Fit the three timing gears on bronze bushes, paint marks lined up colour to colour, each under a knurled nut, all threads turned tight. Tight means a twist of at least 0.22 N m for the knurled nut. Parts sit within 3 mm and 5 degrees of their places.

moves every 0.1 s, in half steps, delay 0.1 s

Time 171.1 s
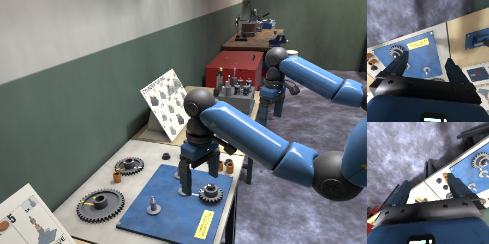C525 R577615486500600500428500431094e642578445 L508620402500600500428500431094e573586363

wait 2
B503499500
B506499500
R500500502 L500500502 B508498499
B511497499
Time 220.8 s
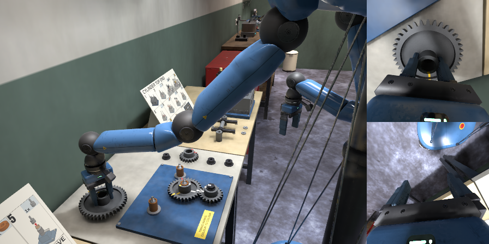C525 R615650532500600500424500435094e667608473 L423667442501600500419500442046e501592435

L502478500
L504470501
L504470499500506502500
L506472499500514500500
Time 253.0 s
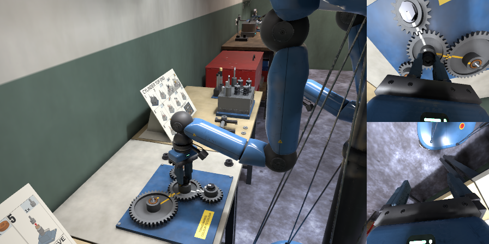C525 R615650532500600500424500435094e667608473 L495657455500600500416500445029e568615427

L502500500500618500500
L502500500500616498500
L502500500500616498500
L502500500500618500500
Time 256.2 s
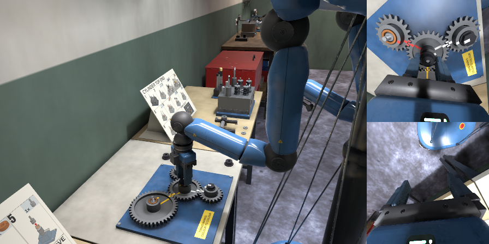C525 R615650532500600500424500435094e667608473 L495658456500600500561500421040e568615427

L500498500500384500500
L500498500500384500500
L500500500500384500500
L500500500500384500500
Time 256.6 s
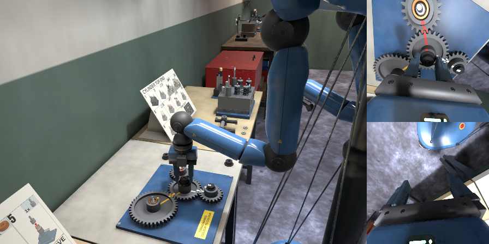C525 R615650532500600500424500435094e667608473 L495657456500600500600500498040e568615427

L500500500500382500500
L500500500500390502479
L500500500500434502500
L500500500500478500500
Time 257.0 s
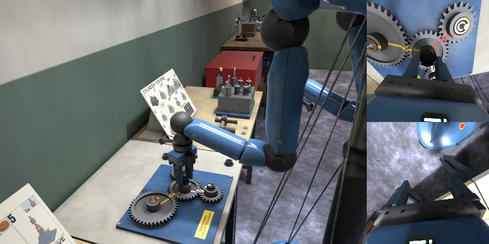C525 R615650532500600500424500435094e667608473 L495658456500600500561500580040e568615427

hold
hold
hold
hold
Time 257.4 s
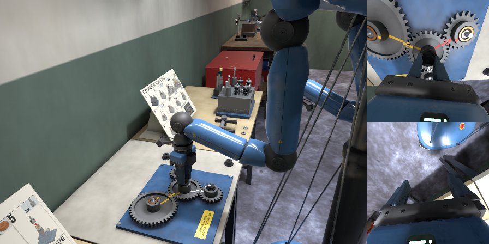C525 R615650532500600500424500435094e667608473 L495658455500600500557500582029e568615427

hold
L502500500500550500500
L502500500500600500500
L502500500500616500500
L502500500500616500500
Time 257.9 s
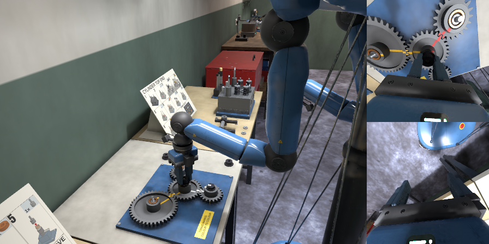C525 R615650532500600500424500435094e667608473 L495658455500600500594500535029e568615427

L502500500500616498500
L502500500500618498500
L502500500500618500500
L502500500500616500500
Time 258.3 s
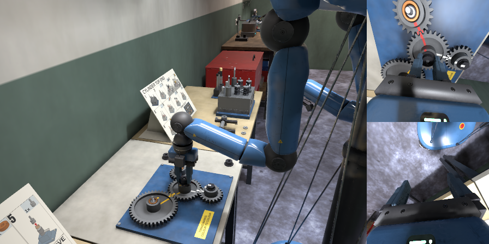C525 R615650532500600500424500435094e667608473 L495658455500600500586500448029e568615427

L502500500500616498500
L502500500500616498500
L502500500500616500500
L502500500500618500500
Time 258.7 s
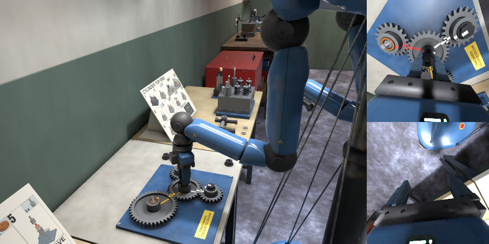C525 R615650532500600500424500435094e667608473 L495658455500600500524500403029e568615427

L502500500500618498500
L502500500500616498500
L502500500500616500500
L502500500500618500500
